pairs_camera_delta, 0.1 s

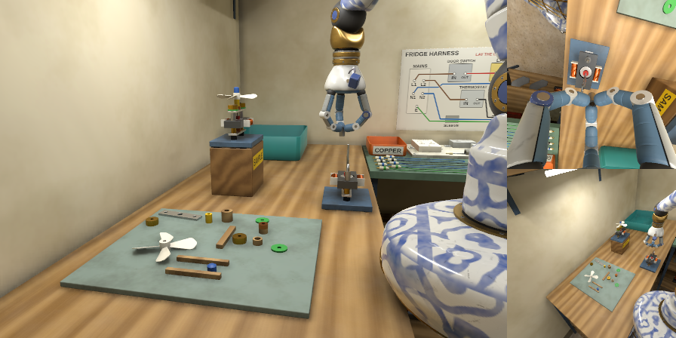R 206 -86 854, 0 97 23, -85 -12 51, 8, tips 0 -11 131, 11 6 131, -10 5 132. Base. Camera 290, -1 -97 -24

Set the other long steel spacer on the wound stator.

position x=+19 y=+15 z=+30 rotation rx=+0.5 ry=+1.6 rz=+0.1 grip=-8 thumb thumb_x=+0 thumb_y=+5 thumb_z=-3 index index_x=-7 index_y=-4 index_z=-5 middle middle_x=+8 middle_y=-4 middle_z=-6
